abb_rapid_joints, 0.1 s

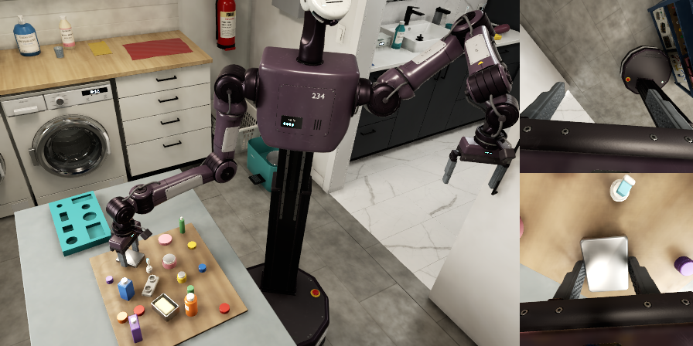R joints 3 3 49 85 -11 -89 65, 341 -521 23, 0 0 -100, 97 -22 0, 57. L joints 22 135 -16 120 -77 41 109, 309 451 451, 0 0 -100, 0 -100 0, 110. Torso joints 912. Base. Camera 1217 -49 1085, -80 -5 -60, -10 99 5
T_ROB_R: MoveAbsJ [2.5,3.3,49.5,85.4,-11.5,-89.5,64.9], vmax, fine, tool0;
T_ROB_R: g_MoveTo 56.7;
T_ROB_L: MoveAbsJ [22.3,135.0,-16.3,119.9,-77.1,41.1,109.1], vmax, fine, tool0;
T_ROB_L: g_MoveTo 110.0;
Set_torso [911.9];
Set_base [0.0,0.0,0.0];

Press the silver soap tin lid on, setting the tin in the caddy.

T_ROB_R: MoveAbsJ [2.6,3.0,50.0,85.5,-11.6,-89.2,64.5], vmax, fine, tool0;
T_ROB_R: g_MoveTo 16.7;
Set_base [-0.2,0.1,0.0];
